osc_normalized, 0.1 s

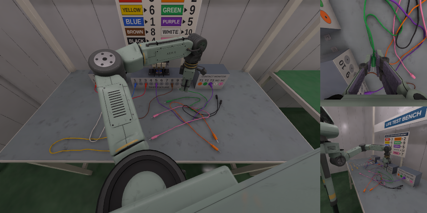R 643 -315 88, 0 1 -100, -84 55 0, 11. Base. Head -18 52. Camera 228 -23 527, 59 -19 -79, -31 -95 0

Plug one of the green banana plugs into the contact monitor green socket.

[-0.040, -0.119, 0.009, -0.007, 0.002, -0.256, 0.99, 0.000, 0.000, 0.000, 0.000, 0.000]
